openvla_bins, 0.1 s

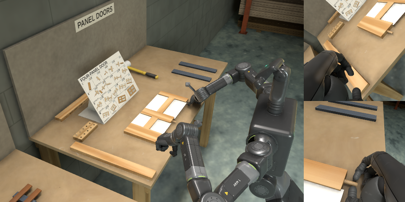R 246 13 1923, -43 57 70, 52 -48 71, 6, tips 18 30 107, 19 59 108, 7 44 65, -10 42 58, -22 41 52. L 69 231 1333, -2 82 57, 71 41 -57, 15, tips 17 -26 106, 17 -68 108, 6 -44 74, -10 -40 66, -22 -39 59. Base. Camera 1100, 1 -82 -57

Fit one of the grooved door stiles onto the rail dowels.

128 128 128 128 128 128 43 128 129 128 128 128 128 128 128 128 128 127 128 128 128 128 128 128 128 128 128 128 40 128 128 128 128 128 128 128 128 128 128 128 128 128 128 128 128 128 128
